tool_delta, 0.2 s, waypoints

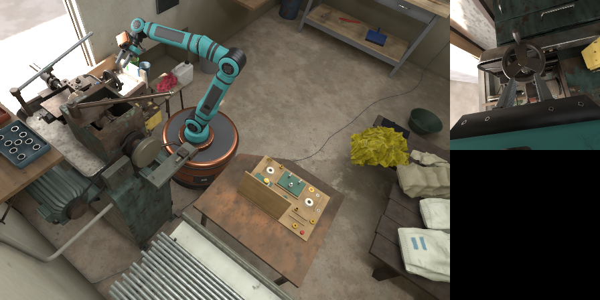R -451 1026 1231, -46 63 -63, 81 0 -59, 38. Base. Camera 2077, 10 82 56, 99 -13 0

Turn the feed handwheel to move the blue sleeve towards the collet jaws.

R553497535500502500500 B500500500
